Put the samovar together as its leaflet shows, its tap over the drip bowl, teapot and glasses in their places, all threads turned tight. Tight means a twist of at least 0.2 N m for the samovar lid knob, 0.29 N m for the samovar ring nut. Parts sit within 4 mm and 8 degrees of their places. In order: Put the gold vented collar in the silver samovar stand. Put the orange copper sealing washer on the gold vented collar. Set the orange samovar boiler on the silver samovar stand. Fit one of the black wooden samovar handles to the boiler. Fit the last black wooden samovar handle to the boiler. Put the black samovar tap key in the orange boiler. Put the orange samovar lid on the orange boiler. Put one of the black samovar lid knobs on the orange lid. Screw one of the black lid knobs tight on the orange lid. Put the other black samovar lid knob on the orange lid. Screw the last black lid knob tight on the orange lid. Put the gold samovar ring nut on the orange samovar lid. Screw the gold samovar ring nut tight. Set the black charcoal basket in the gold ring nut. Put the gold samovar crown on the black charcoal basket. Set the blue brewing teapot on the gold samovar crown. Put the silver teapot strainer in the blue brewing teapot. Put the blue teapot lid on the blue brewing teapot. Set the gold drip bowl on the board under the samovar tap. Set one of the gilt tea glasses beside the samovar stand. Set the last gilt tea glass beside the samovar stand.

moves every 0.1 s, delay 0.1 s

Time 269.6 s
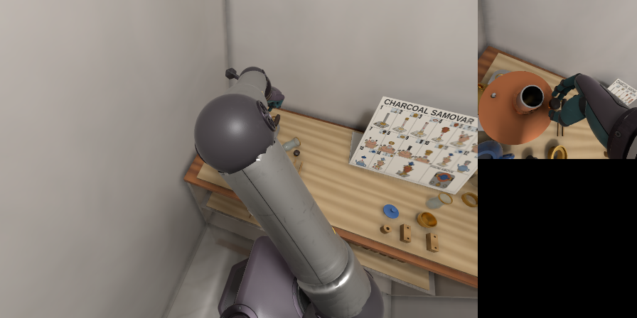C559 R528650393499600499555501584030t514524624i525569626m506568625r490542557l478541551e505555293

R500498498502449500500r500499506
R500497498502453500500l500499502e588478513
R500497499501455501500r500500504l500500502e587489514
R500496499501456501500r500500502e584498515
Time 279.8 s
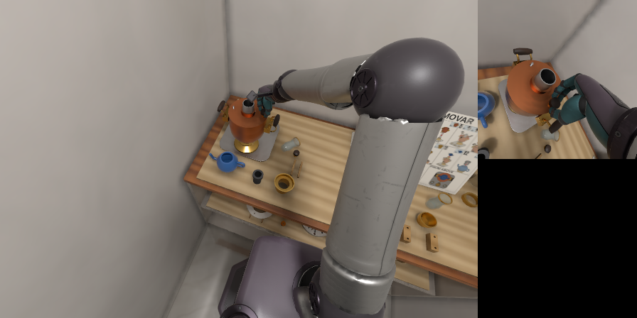C559 R528650393500600500475500597019t515530624i524564625m506564625r490541563l479539557e552543300

R500499499500543500500r500500497l501501498e417510486
R501499499500545499500r500500497l500500498
R501499499500551499500e412531487
R501499499500557498500r500501497l500500498
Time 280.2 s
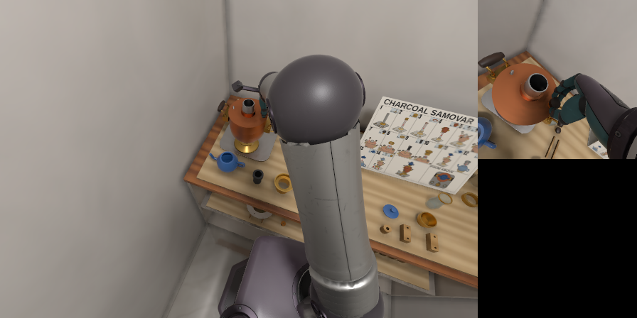C559 R528650393499600499524501597019t515529624i524564625m506564625r490541559l479540554e527544296

R500498499501562498500
R500498499501563498500
R500498498501548499500r499501499l500501499
R500499498500528499500
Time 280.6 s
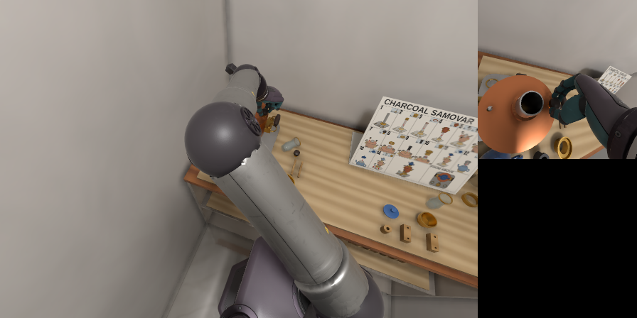C559 R528650393499600500581500559019t515529624i524564625m506564625r490541557l479540552e502559294

hold
hold
hold
hold
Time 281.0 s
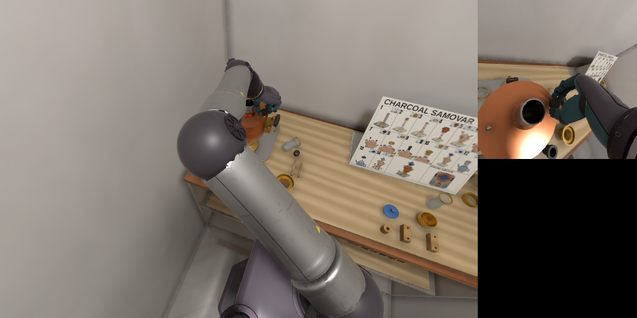C559 R528650393500600500589500545019t515529624i524564625m506564625r490542557l478541552e497565295

R501498499500499500500t501513497i499494499m500494498
R501498499500496500500t500502500i500499500m500499500
R501498499500479500500t500498500i500502500m500502500
R501499499500459500500t500497500i500504500m500504500
R501500498500444501500
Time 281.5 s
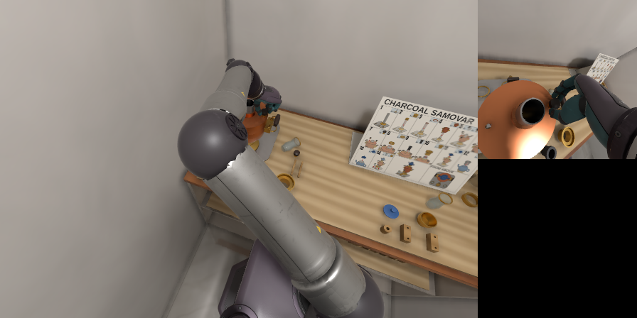C559 R528650393500600500586500551022t515527625i524564626m507564626r490542557l478541552e498564295

R502500497500439501500t500498500
R501499498501442500500
R500498498501448500500m500501500r500500502l500499502
R499497499502452500500i500501500r501497503e586476513
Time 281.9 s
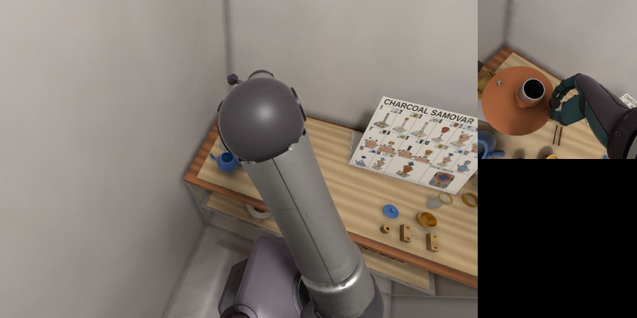C559 R529651393500600498537502593028t515525625i524568626m507568625r490542557l478541552e516548294

R499497499501455501500r500499506l500498505e588486514
R500496499501456501500r500499504l500499504e587495514
R501496499501460501500r500500503e579503513
R501495500502472502500r500500502l501500502e555505509
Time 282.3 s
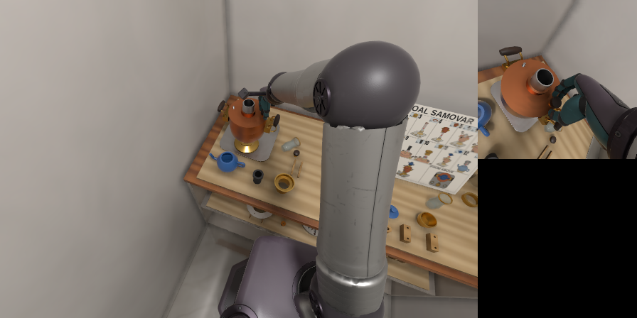C559 R528651393501600499485501599029t515525625i524569626m507569626r490540562l478539556e544542299

R500496500501485502500r500500502l501500502e530504505
Rr500500502
Rr500500502l500500502
Rr500500502
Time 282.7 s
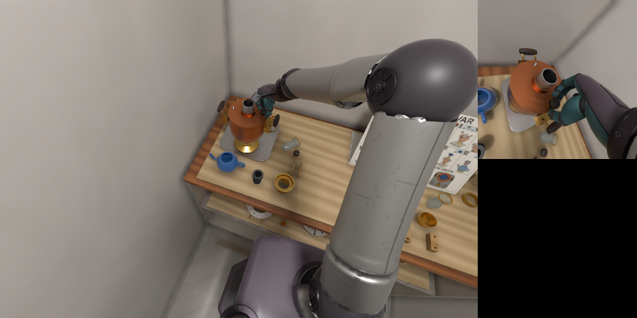C559 R528650393500600500461500592029t515525625i524569626m507569626r490540564l479539558e557543301

Rt500502500i500498500m500498500
Rt500506500i500494500m500494500
hold
Rt500505500i500494500m500494500
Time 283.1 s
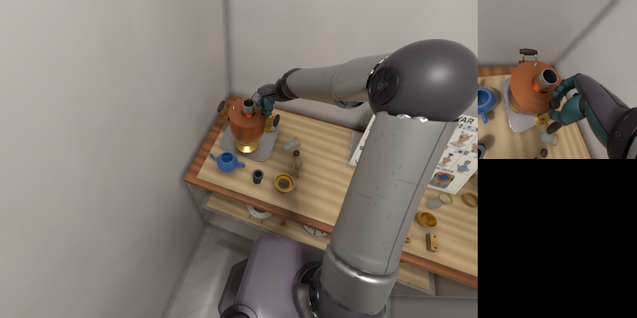C559 R528650393500600500461500592025t515526625i524567626m507567626r490540566l478539560e558543301

R501499498500501500500t500502499i500498499m500498499
Rt501511497i499495498m499495498r500500499l501500499
Rt502519494i498491497m499492496r500500497l501500497
R501500498500510500500t502522492i498489496m499489495
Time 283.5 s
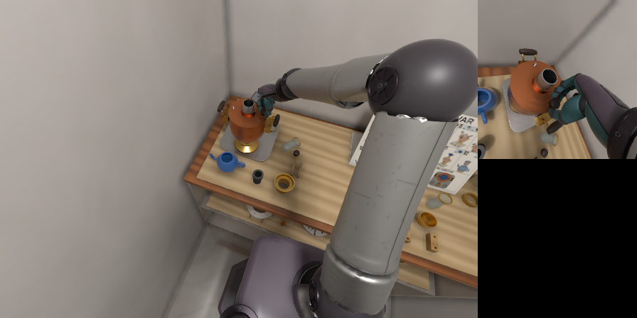C559 R528650393500600500461500592021t515528625i524564626m507564626r490540566l478539560e557543301

R501500498500523500500t502521493r500500497e458495493
R500500498500535500500i498488496r500500497l501500498e434497489
R500500499500541500500l501500498e420502486
R500499499500544499500r500500497l500500498e415510486
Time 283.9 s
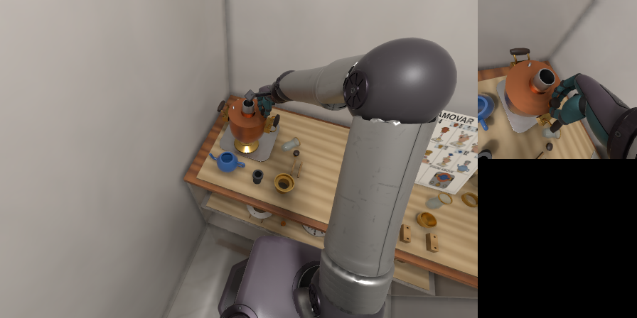C559 R528650393499600499481501598019t515530624i524564625m506564625r490540562l479539557e547542299

R501499499500545499500r500500497l500500498
R501499499500551499500
R501499499501557499500r500501497l500501498
R500498499501563498500
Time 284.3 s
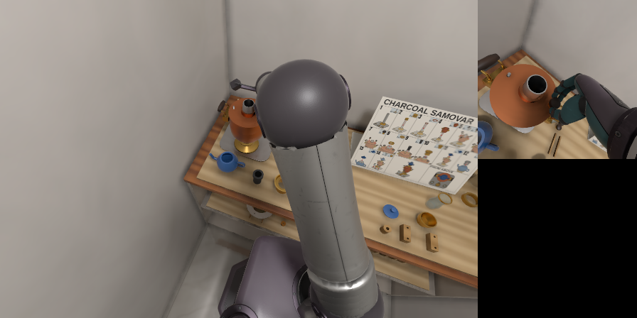C559 R528651393498600499532502595019t515530624i524564625m506563625r490540559l479540554e520547295

R500498499501564498500
R499498499500549498500r499501499l500501498
R500499498500528499500
hold
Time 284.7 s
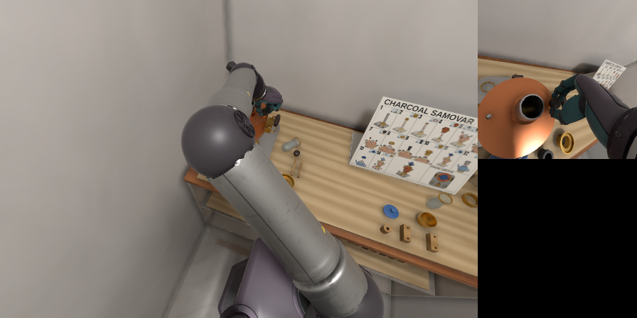C559 R528650393499600500585500552019t514530624i524564625m506563625r490541557l478541552e499563295

Rt503521493r500502499
hold
hold
Rt501513496i499493498m500494498
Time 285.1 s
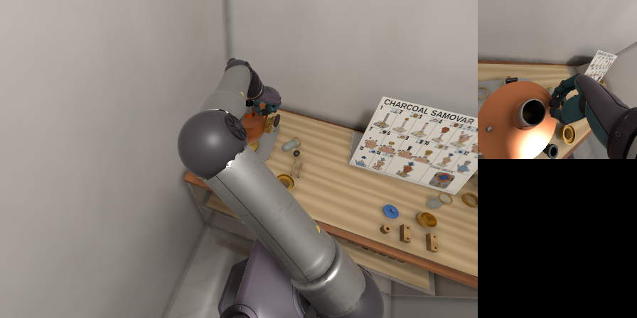C559 R528650393500600500590500544019t515530624i524564625m506563625r490543556l478541551e497565296

R501498499500496500500t500502500i500499500m500499500r500499500
R501498499500479500500t500498500i500502500m500502500
R501499499500459500500t500496500i500504500m500504500
R501499498500444500500
R502500498500438500500
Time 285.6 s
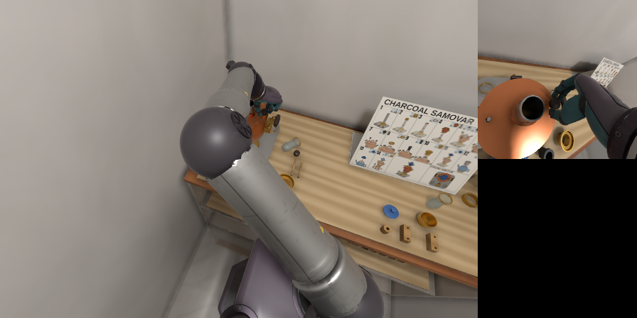C559 R528650393499600500580501561024t515527624i524566625m506565625r490542556l478541551e500561294

R501499498501441500500m500501500r500499502l500499501
R500498498501447501500m500501500r500499504l500499503
R499497499502452501500i500501500l501498506e588475512
R500496499502455501500r500499506e588486514
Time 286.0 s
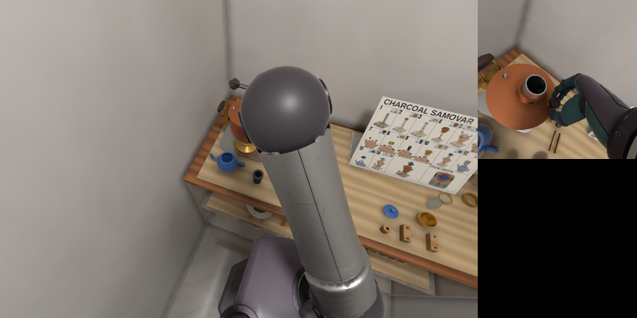C559 R528651393500600498524502597028t515525624i524568625m506568625r490541558l478540552e523546295

R500496499502456501500e587496514
R501496500501459501500r500500504l500500502e580503513
R501495500501471501500r500500502l500500502
R501496500501484501500r500500502
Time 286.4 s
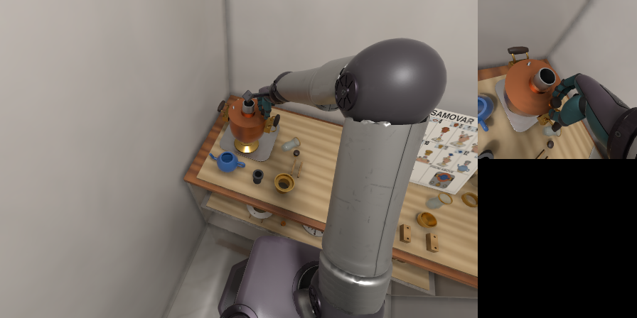C559 R528651393501600499474501596028t515525624i524569625m506568625r490540563l479539557e550542300

Rr500500502l500500502
hold
hold
hold
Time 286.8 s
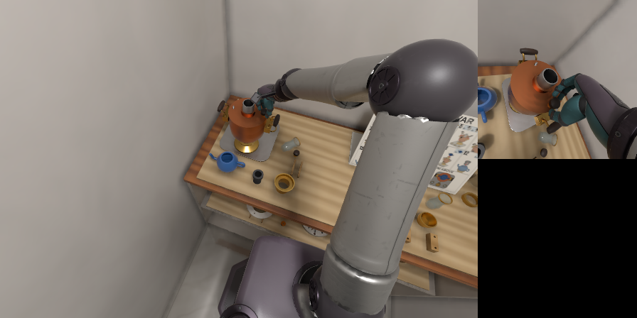C559 R528650393500600500460500592028t514525624i524569625m506568625r490540566l478539559e558543301

Rt501504500i500495500m501495500
hold
R500499499500501500500t500504500m500495500
Rt500499500i500499500m500499500
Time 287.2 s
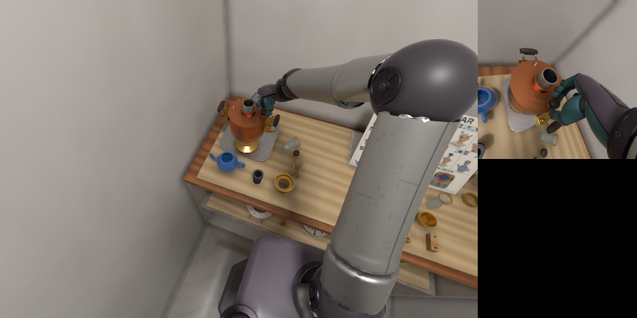C559 R528650393500600500461500592023t515527624i524566625m507565625r490540566l478539560e558544301

R500499498500501500500t501507498i499496499m500496498r500500499l501500499
R501499498500503500500t502516496i499493498m500493497r500500497l501500497
R501500498500515500500t502518495i499492498m499492497e475496496
R500500498500528500500m499492497r500500497
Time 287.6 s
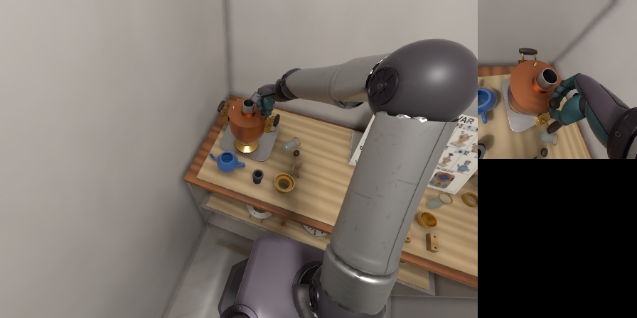C559 R528650393500600500462500593021t515529624i524565625m507564625r490540565l479539559e557543301

R500500498500537500500t502517495i498490497m499490496r500500497l501500497e428498488
R500499499500542500500t502519494i498489497m500490496e418505486
R501499499501544500500m500489496r500500497e418513486
R501499499501547499500t503520494r500500497l500500498
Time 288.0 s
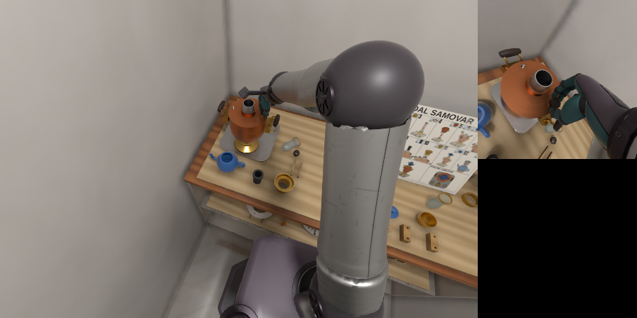C559 R528650393499600499497501600019t515530624i524564625m506564625r490540561l479539555e538542298

R501499499501553499500l500500498
R500499499500559499500
R500498499500563499500m500490496r500501498l500501499
R499498499500558498500
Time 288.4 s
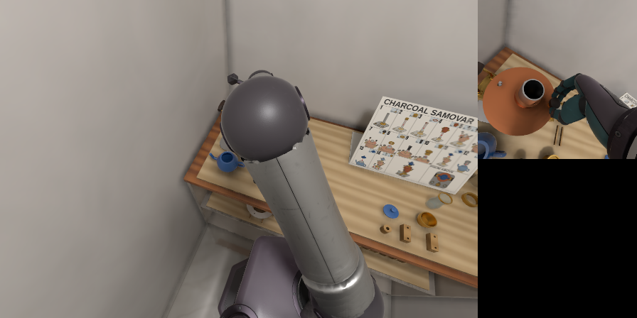C559 R528650393498600499553501585019t515529624i524564625m506563625r491540559l479539553e511551294

R499499499501540498500
R500499498t503521493r499501499l500501499
hold
R501499498500502500500
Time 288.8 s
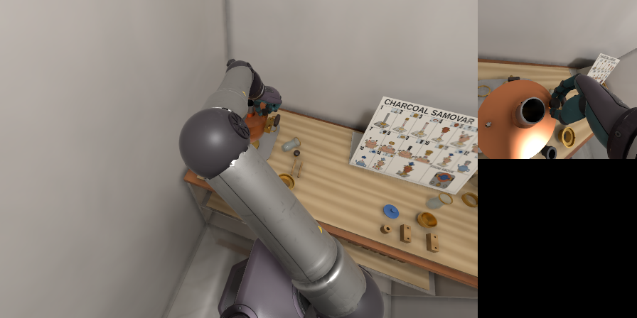C559 R528650393500600501588500547019t513529624i524563625m507563625r490541557l479540552e498564295

Rm499490496r500501499l500501499
Rt504519494i498492497m499491496
Rt502509498i499496499m500496499
R501498499500499500500t500499500i500501500m501500500r500499501l500499501
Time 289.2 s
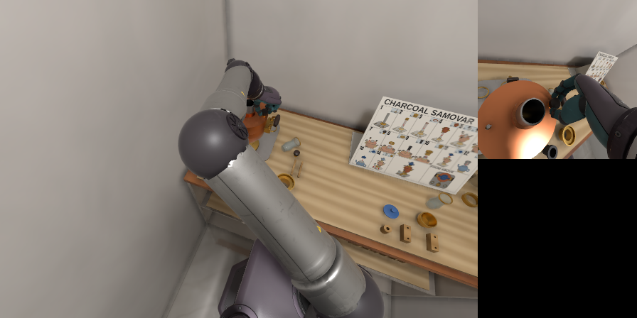C559 R528650393500600501589500546019t514529624i524563625m506564625r490542556l478542551e498565296

R501498499500484500500t500497500i500502500m500502500
R501499499500464500500t500496500i500504500m500504500
R501499499500446500500
R501500498500437500500
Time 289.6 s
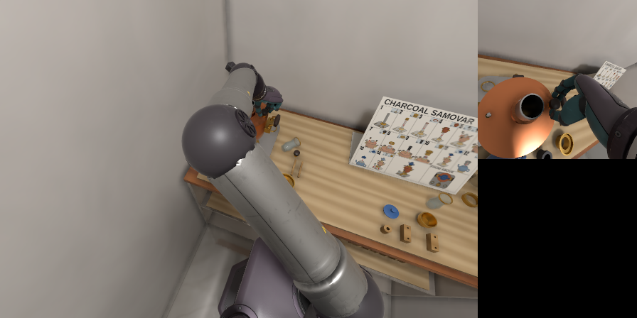C559 R528650393500600500576500565026t513525624i524566625m507567626r490541557l478541552e500561294

R501500498500439500500t501500500m500502500r500500502l501499502
R500498498501445500500i500501500r500499506l501499504
R499497499502451501500l501499503e587474513
R499495499502463501500t501500500r500500503
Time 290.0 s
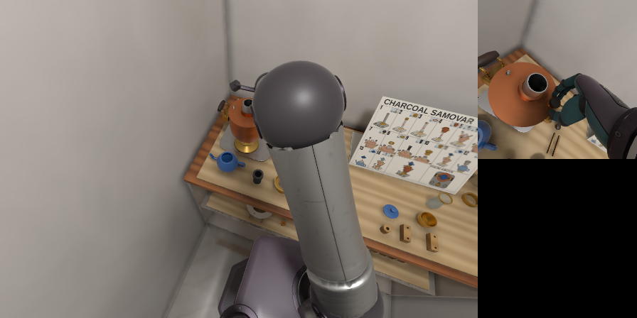C559 R528651393500600499518501598029t514525624i524568625m507569626r490540561l479540554e522546295

Rr500500502l500500504
R500496499501491501500r500500502
R500498499l500500504
Rr500500502
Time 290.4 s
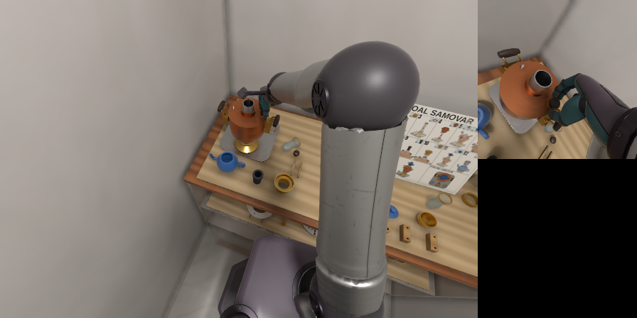C559 R528650393500600500493500600029t515525624i524569625m507569626r490540564l478539558e540542298

Rr500500502
Rt500504500i500495500m499494500
R499499498
Rt500504500i500495500m500494500
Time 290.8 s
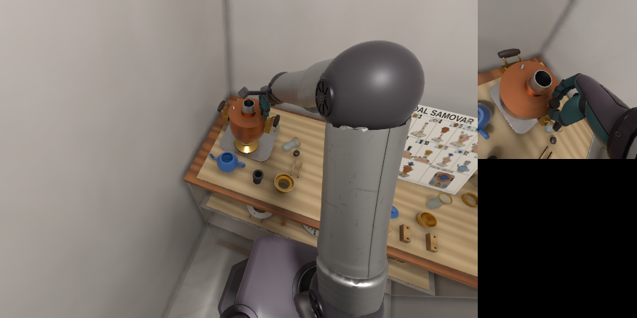C559 R528650393500600500493500600025t515526624i524567626m506567626r490540566l478539560e541542298

R499499498500501500500t500499500i500497500m500494500
Rt501507498i499496499m500496498r500500499
Rt502520494i498490497m499491495r500500497l500500498
R501500499500501500500t503529489i498487495m499488493l501500497
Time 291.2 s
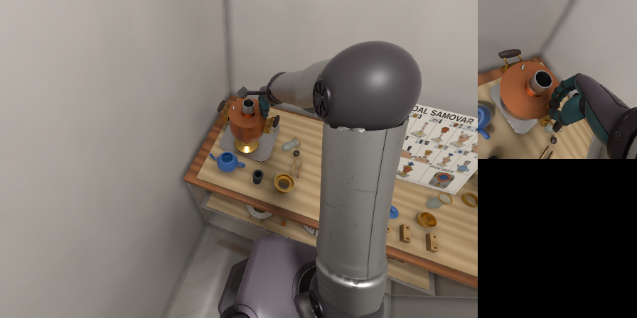C559 R528650393500600500493500600021t515527624i524563626m506563626r490540566l478539560e540542298

R501499499t503523493i499490497m500490496r500500497
R501499499500504500500t503523493i498489497m500489496r500500497l501501497
R501500499500513500500r500500497
R500500499500523500500i498489496r500500497l500500498
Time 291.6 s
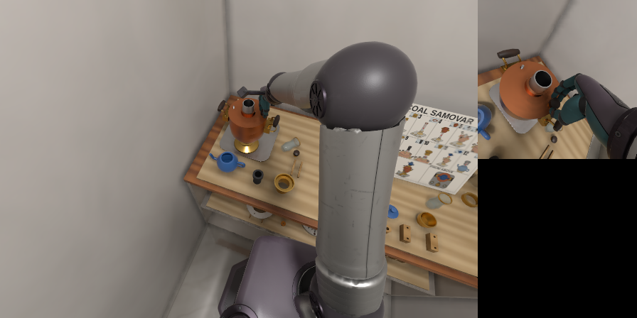C559 R528650393499600500496500600019t514529624i524563625m506563625r490540562l479540556e539542298

R500500499500532499500t504524492i498488496m500488495r500500497l500500498
R500499499500536499500t506527490i498487495m500487494l500500498
R501499499501538499500t507530488i498486495m499485493r500501497l500501498
R501499499501539499500t508531487l500501498
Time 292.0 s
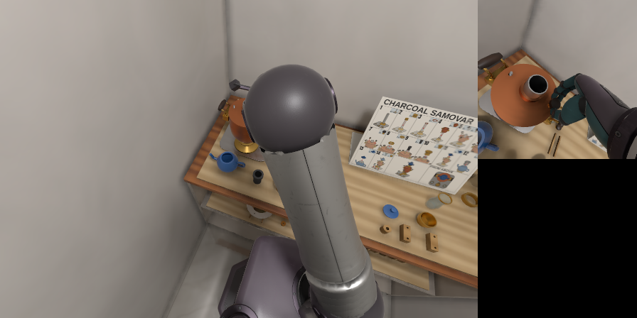C559 R528651393499600499531501595018t512529624i524562625m507563625r490540559l479540554e520546295

R501499500501539499500l500501498
R501498500501537499500r499501499
R501498500501526500500
hold
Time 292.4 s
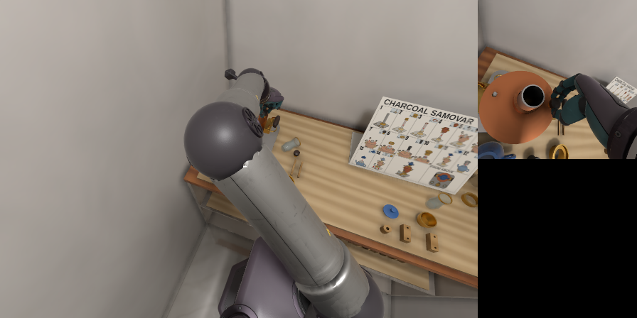C559 R528651393500600500567500574017t510530623i525561625m505563625r490541557l478541551e502557292

R502498500500505500500t513530488i496486495m500484493r500502499
hold
hold
R501499499500503500500
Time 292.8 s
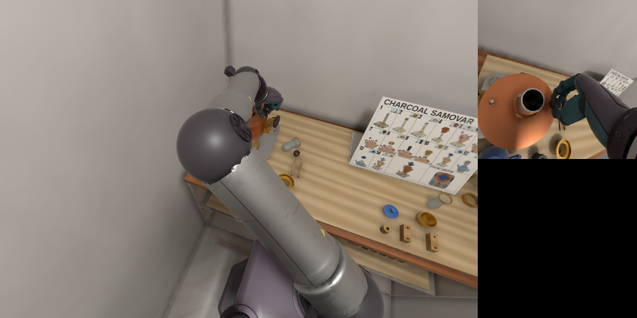C559 R528651393500600500572500569017t509530623i525561625m505563625r490543556l478541551e499561292

R502499499500515500500t515531487
R502499500500526500500
R501499500500524500500
R501499500500515500500
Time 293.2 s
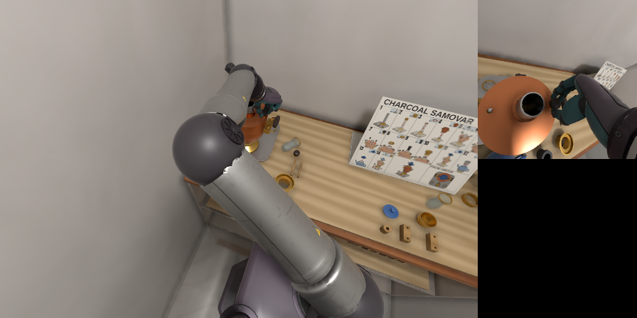C559 R528651393500600500583500556017t510530623i525561625m505563625r490543556l478541551e496564293

hold
Rt516531487i496485494
hold
hold
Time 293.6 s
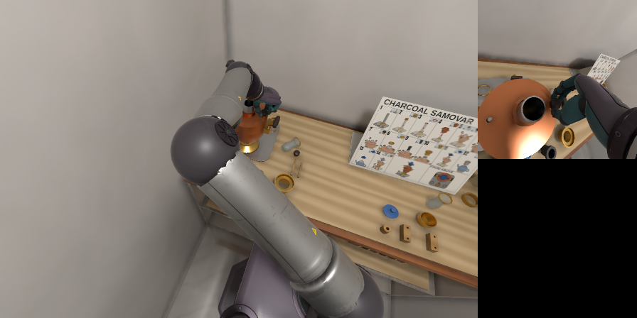C559 R528651393500600500587500549017t511530624i524561625m505563625r490543556l478541551e495567294

R502499500500492500500
R502498500500483500500
R502498499500475500500
R502498499501474500500
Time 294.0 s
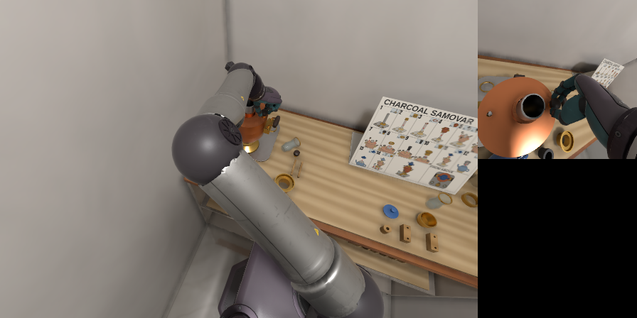C559 R528651393500600500581500559018t514529624i523562625m505562625r490543556l478541551e496565294

R501498500501481500500
Rm501487494
hold
Rt505532487
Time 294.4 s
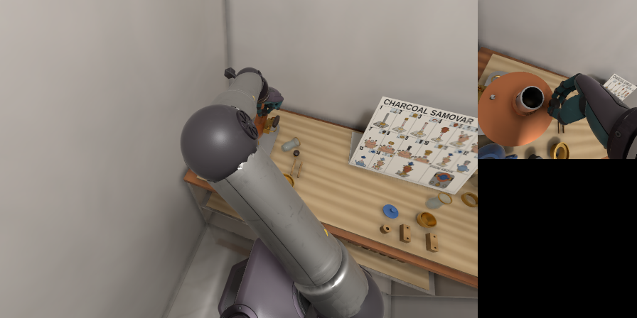C559 R528651393500600500567500574017t519529624i523562625m505561625r490543556l478541551e500559292

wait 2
Rt502517495i499492497m500494497
Rt501500500i500499500m500499500
Rt500498500i500502500m500502500
Rt501496500i500504500m500504500
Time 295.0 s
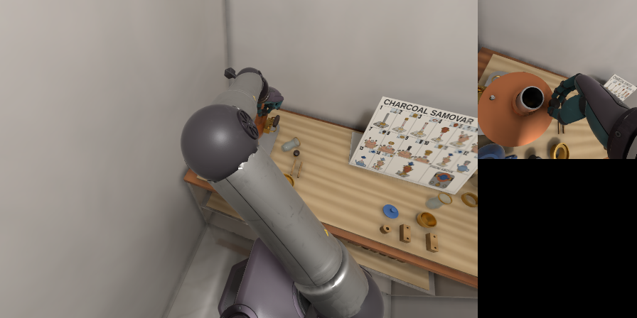C559 R528650393500600500567500574019t519528624i523563625m505562625r490543556l478541551e500559292

Rt499493500i500509500m500509500r500499502l500499502
R501499498t498494500i500507500m501510500r500497503l500499504
Rt497497500m501506500r500498506l500499503
Rt497500500r500499504l501499505
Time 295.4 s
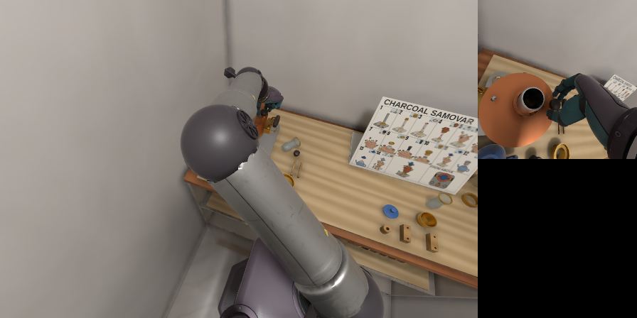C559 R528650393500600500567500574033t518522625i523570625m505570625r490542557l478541553e500559292

R501495498t498501500m500499500r500500503l501499504
R501487499m500499500r500500502l501499504
R502479499t499501500r500500502l500500502
R502475499r500500502l500500502
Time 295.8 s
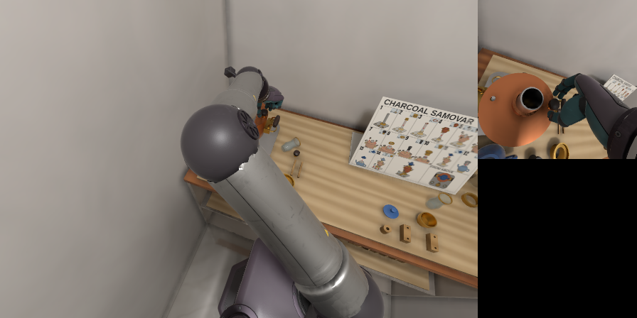C559 R528649393500600500567500574035t516522624i523571625m506572625r490540562l479539558e501558291

R501478499r500500502
Rr500500502
Rr500500502
R501498499
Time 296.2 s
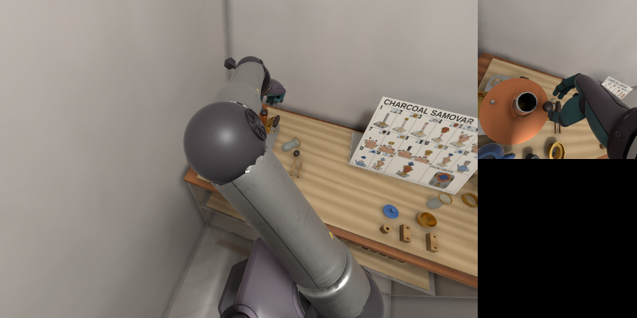C559 R528642393500600501567500574034t515522624i523571625m506571625r490540565l478539560e502555290

hold
hold
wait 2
R510495501500494500500t500497500i500503500m500503500
R521491504500488500500
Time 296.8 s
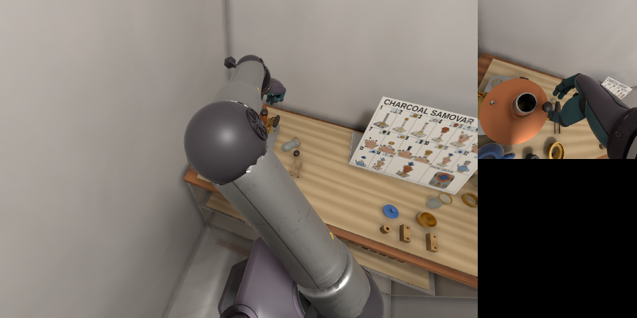C559 R528642393500600500567500574034t515522624i523571625m506571625r490540566l478539560e503555290

R535489507500478500500
R542490508500470501500
R545494508500465501500e574471512
R544499507500462501500e579477513
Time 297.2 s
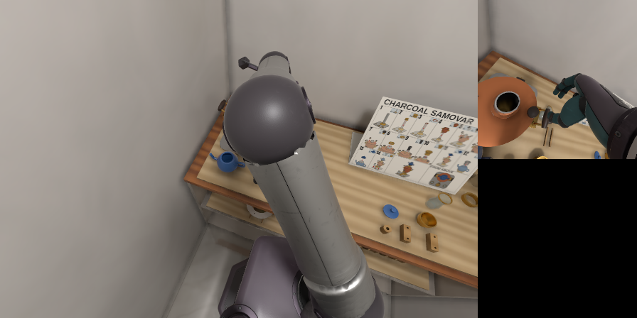C559 R539639396500600499545501589040t515519624i523574625m506574625r490540566l478539560e515548292

R540505504501461500500e581485513
R537510501501460500500e583491513
R533514498501460500500e584498512
R530517495501460501500e584506511
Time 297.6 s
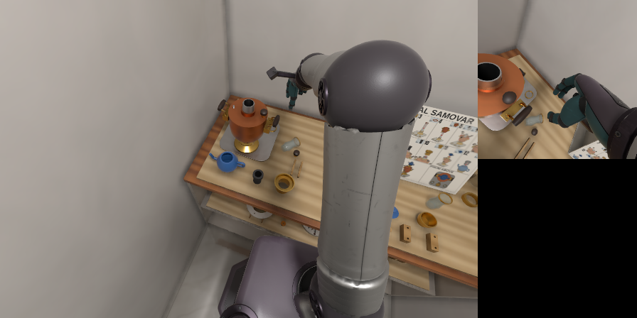C559 R552642398500600498502502600040t515519624i523574625m506574625r490540566l478539560e541541297

R526520492501459501500
R523523489501458502500
R519525487501457502500
R517527484501457502500
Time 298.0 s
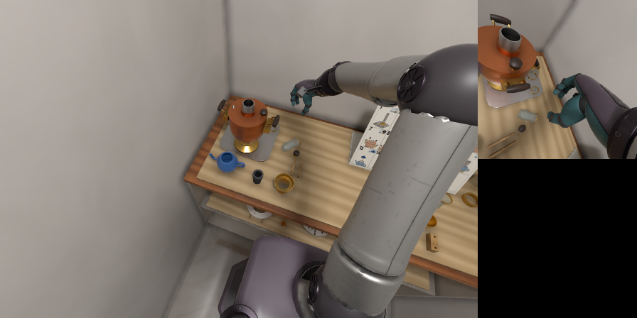C559 R561649396501600499456502590040t515519624i523574625m506574625r490540566l478539560e567544301

R514528483501456502500
R512530482500456502500
R509531482500456501500
R508533483500456501500e522539523
